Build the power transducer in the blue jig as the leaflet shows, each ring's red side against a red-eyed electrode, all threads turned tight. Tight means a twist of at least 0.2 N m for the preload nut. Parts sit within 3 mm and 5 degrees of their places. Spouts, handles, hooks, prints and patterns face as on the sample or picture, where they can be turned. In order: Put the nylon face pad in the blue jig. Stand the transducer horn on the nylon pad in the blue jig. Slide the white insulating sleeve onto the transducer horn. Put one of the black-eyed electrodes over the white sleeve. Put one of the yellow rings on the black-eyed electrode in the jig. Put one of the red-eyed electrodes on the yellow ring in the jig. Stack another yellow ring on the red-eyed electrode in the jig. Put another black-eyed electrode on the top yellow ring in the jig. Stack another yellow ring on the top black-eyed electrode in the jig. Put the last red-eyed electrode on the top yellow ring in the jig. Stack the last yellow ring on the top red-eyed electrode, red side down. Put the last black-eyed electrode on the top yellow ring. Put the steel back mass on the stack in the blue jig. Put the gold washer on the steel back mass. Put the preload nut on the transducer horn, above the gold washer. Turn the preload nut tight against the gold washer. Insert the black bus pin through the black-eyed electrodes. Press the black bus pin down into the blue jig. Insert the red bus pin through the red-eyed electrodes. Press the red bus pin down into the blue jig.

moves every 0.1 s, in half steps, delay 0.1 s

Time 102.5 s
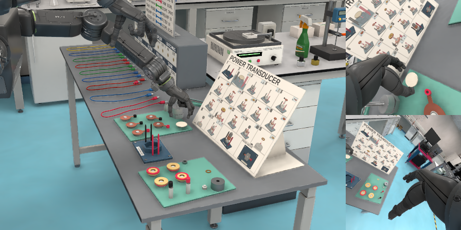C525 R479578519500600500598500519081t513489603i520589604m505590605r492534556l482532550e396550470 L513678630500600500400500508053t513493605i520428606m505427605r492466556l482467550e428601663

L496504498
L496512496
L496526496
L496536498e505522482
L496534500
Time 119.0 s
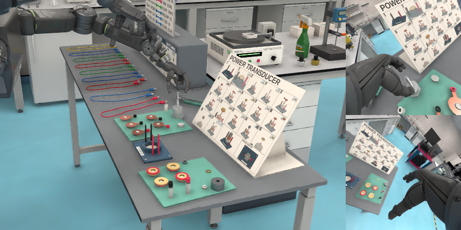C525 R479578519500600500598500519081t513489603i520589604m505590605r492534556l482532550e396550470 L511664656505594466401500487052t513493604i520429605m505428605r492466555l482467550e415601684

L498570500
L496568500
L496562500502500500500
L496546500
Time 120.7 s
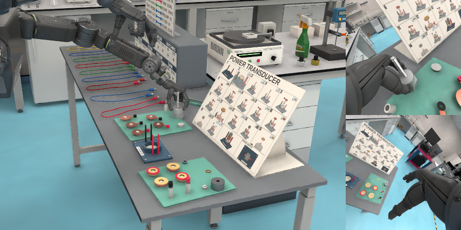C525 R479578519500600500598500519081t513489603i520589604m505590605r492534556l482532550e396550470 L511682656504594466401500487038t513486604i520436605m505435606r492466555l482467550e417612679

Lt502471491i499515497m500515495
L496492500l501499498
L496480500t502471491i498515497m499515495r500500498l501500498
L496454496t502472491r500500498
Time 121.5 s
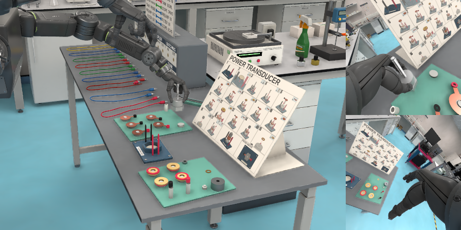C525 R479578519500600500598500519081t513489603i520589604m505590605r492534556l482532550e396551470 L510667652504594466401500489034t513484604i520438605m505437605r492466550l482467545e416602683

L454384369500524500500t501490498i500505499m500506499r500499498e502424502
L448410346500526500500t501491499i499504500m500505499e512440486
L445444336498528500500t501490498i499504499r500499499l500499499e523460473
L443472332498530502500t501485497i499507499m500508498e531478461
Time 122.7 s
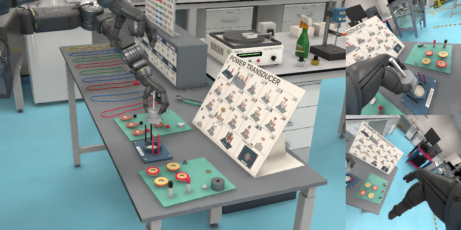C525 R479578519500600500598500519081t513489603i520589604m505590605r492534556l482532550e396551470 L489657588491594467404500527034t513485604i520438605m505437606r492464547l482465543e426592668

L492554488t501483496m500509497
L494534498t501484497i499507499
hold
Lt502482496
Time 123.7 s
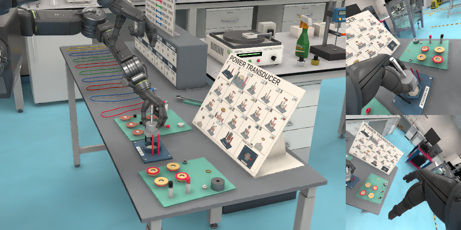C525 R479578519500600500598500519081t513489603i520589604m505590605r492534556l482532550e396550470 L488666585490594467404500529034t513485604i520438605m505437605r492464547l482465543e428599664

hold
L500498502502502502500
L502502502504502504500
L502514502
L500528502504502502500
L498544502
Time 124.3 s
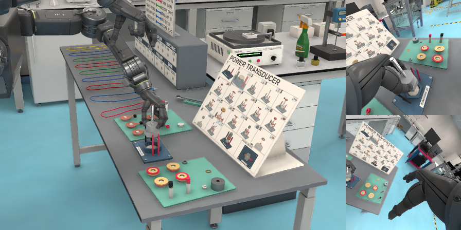C525 R479578519500600500598500519081t513489603i520589604m505590605r492534556l482532550e396550470 L489668585488594469404498530034t513485604i520438605m505437605r492464547l482465543e429599662

L496554500
L496558502e502536484
L496554502e502532484
L496542502
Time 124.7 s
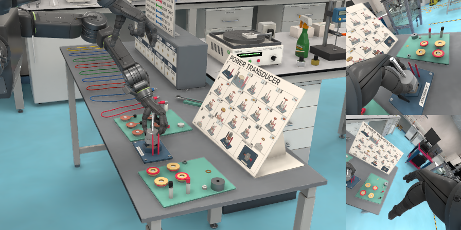C525 R479578519500600500598500519081t513489603i520589604m505590605r492534556l482532550e396550470 L489675585488594470405497530034t513485604i520438605m505437605r492464547l482465543e429603661

L496528502
hold
L498504502
hold
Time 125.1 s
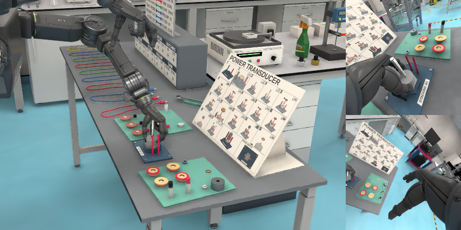C525 R479578519500600500598500519081t513489603i520589604m505590605r492534556l482532550e396550470 L489680585488594470405497530034t513485604i520438605m505438605r492464547l482465543e429606660

Lt501481496i499508498
hold
hold
L498502502t500490499i500504500m500505499
Lt500499500i500500501m500500501
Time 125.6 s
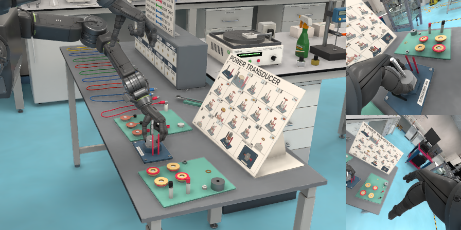C525 R479578519500600500598500519081t513489603i520589604m505590605r492534556l482532550e397550470 L489680585488594470405498530034t513485604i520439605m506438605r492464547l482465543e429606659

Lt500501500i500499500m500499500
Lt500501500i500498500m500498500
Lt500501500i500497500m500497500
Lt500502500i500497500m500497500
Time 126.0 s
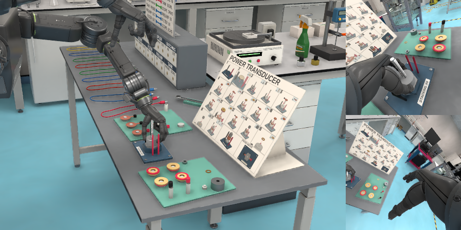C525 R479578519500600500598500519081t513489603i520589604m505590605r492534556l482532550e397550470 L489681586488594470405497530038t513488605i520437605m506436605r492464547l482465543e429606659

Lt499506500i500493500m500494500r500501503l500500502
L496498500l500501503
Lt499503500r500502506l500501505
Ll500501504
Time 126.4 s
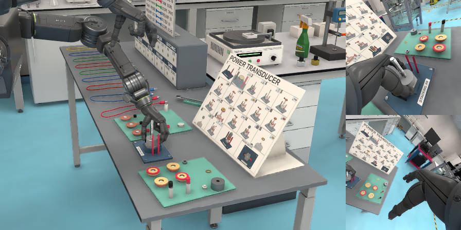C525 R479578519500600500598500519081t513489603i520589604m505590605r492534556l482532550e396550470 L489681585488595470405497530049t513493605i520430606m506431605r492465550l482466545e429606659

Lt500499500r500500503
Lr500500502
Ll500500501
Lr500500502
L496494502l501501502
L496486502
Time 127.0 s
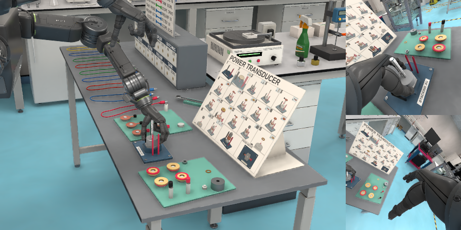C525 R479578519500600500598500519081t513489603i520589604m505590605r492534556l482532550e396550470 L489681585488594470405497530049t513492605i520430606m506430605r492466555l482467549e429606659

L498462502
L498430504
L500404516e497440524
L501392536504498500500e491426536
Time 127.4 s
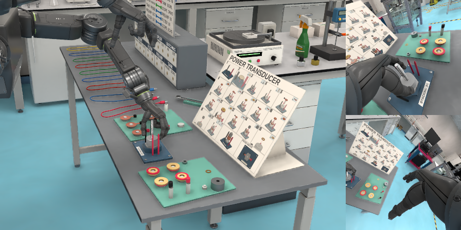C525 R479578519500600500598500519081t513489603i520589604m505590605r492534556l482532550e396550470 L489675586488594470405498530049t513492605i520430606m506430605r492466555l482468550e429604660

L504404568508494498500e479430551
L507432604512492498500e470446561
L510460636514490496500e462462571
L514482656518488497500e456474573
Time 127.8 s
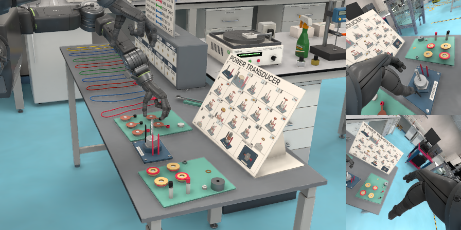C525 R479578519500600500598500519081t513489603i520589604m505590605r492534556l482532550e396550470 L490661599490596474404497526049t513492605i520430606m506430605r492466555l482468550e425592670

L515492666518486497500e454478569
L517496671520486497500
L515500672520486497500
L515504672520486495500
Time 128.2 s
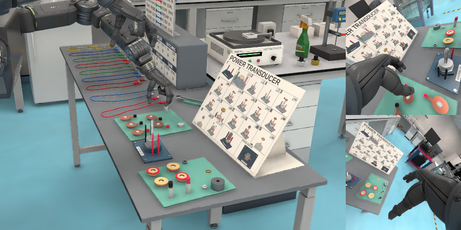C525 R479578519500600500598500519081t513489603i520589604m505590605r492534556l482532550e396551470 L493660625494598483402497519049t513492605i520430606m506430605r492466555l482468550e418589681

L515522672520486495500e459506547
L515544672520488495500e469516535
L515564664520488495500
L514578648518488495500
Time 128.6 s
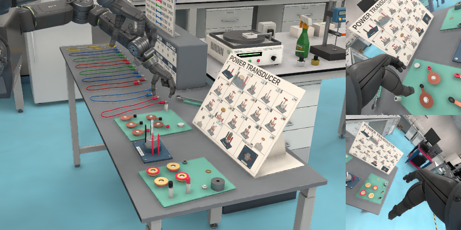C525 R479578519500600500598500519081t513489603i520589604m505590605r492534556l482532550e396551470 L496664649497600492401498513049t513492605i520430606m506430605r492466555l482468550e413590687

L511572618514490494500
L506554582510494494500
L501534548
L499516524504498498500
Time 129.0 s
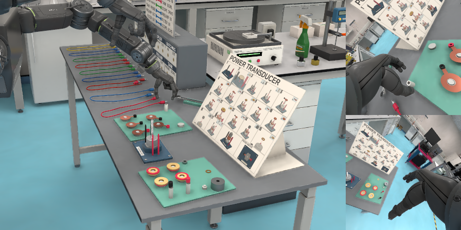C525 R479578519500600500598500519081t513489603i520589604m505590605r492534556l482532550e396550470 L498675667500600499400500508049t513492605i520430606m506430605r492466555l482468550e410597689

hold
hold
hold
hold
hold
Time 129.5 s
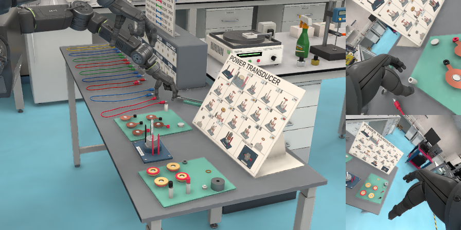C525 R479578519500600500598500519081t513489603i520589604m505590605r492534556l482532550e396550470 L498676669500600500400500507049t513492605i520430606m506430605r492466555l482468550e410598689

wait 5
L498500498
hold
hold
hold
L500500500t500497500i500502500m500503500
L502502502t500492500i500508500m500508500
L504510502t500488500i500512500m500511500
L502518502t500496500i500502500m500502500
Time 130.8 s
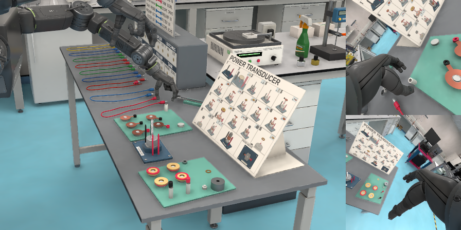C525 R479578519500600500598500519081t513489603i520589604m505590605r492534556l482532550e396550470 L499676669500600500400500507044t513490605i520432606m506433605r492466555l482468550e411598689

L500528500t501486497i499506498m499507498r500500498l500500498
L498534500t500498500i500503500m500503500r500501500l500499500
L496534500t500495499i500505499m500504499
L496530500t501487497i499509499m500507498r500500499l500499499
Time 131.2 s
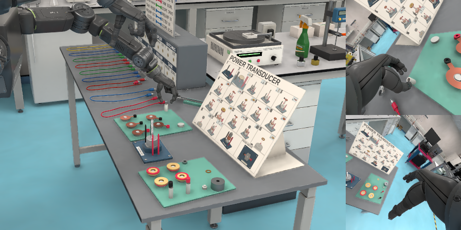C525 R479578519500600500598500519081t513489603i520589604m505590605r492534556l482532550e396550470 L499680669500600500400500508024t513478603i520440605m505441604r492466554l482467549e412600688

L498522500t500499500i500501500m500501500r499500500l500501500
L498514500t501491498i499504499m500505499r500499499l500500499
L498506500t499509502i501496501m500496502r500500501l500500501
hold
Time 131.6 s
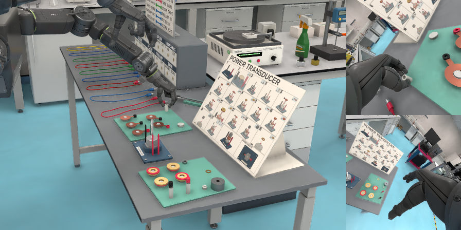C525 R479578519500600500598500519081t513489603i520589604m505590605r492534556l482532550e396550470 L499684669500600500400500507015t513473603i519445605m505445604r492466554l482467549e412603687

Ll500500501
hold
Li500499500
hold
Lt500496500i500503500m500503500
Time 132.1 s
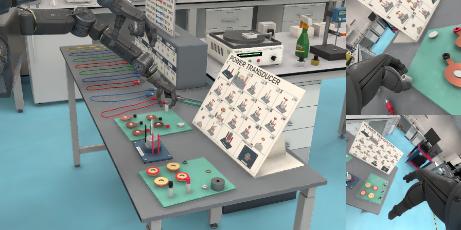C525 R479578519500600500598500519081t513489603i520589604m505590605r492534556l482532550e396550470 L499684669500600500400500507026t512480604i520442605m505441605r492466555l482467550e412603687

Lt500490500i500509500m500509500
Lt500497500i500501500m500502500
Lt501493498i499503499m500504498r500500499l500500499
Lt500498500i500504500m500504500r500500501l501500500
Lt500497500i500504500
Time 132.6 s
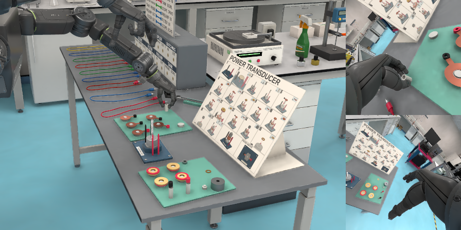C525 R479578519500600500598500519081t513489603i520589604m505590605r492534556l482532550e396550470 L499684669500600500400500507013t513473604i520446605m505447605r492466555l482467550e412603687

Lt500503501i500504501m500499501r500500501
Lt500499499i500500499m500501499
Lt501494498i499502499m500503498r500500498l500500499
Lt501488496i499505498m500507497l500500498
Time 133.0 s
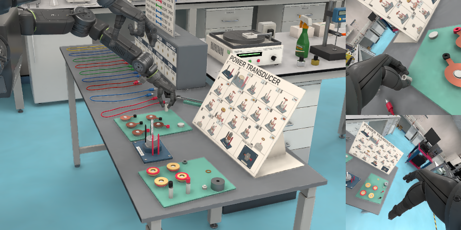C525 R479578519500600500598500519081t513489603i520589604m505590605r492534556l482532550e396550470 L499684669500600500400500507011t513473604i520451605m505448605r492466556l483467550e412603687

Lt501488497r500500497
L498490500t500492498l500500498
L496478498t500494498i500502499m499505498r500500498l500500498e500482502
L496448494t500494498r500500498
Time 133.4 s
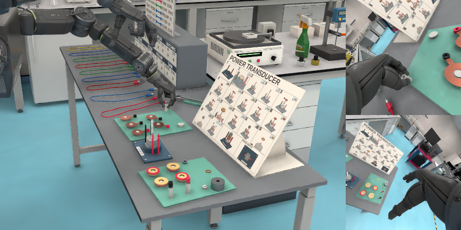C525 R479578519500600500598500519081t513489603i520589604m505590605r492534556l482532550e396550470 L499684669500600500400500507007t513470604i520452605m506449605r492466553l483467548e412603687

L494416486r500500498l500500498
L491390462500502500500r500500498
L488376432e492430508
L483374393500504500500t500493498m500506498r500500498l500499498e502424494
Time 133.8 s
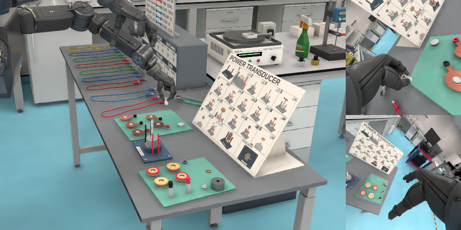C525 R479578519500600500598500519081t513489603i520589604m505590605r492534556l482532550e396551470 L499672666500600500400500508007t513471604i520452604m505449605r492467551l482467546e410594689

L480380365500504500500t500491498i499503500e515426478
L476408345500506502500t500490497i499503499m500507498r500499498e527444465
L475438335500506502500l500499499e539462451
L475468333500506502500i499504499l500499499e550476437
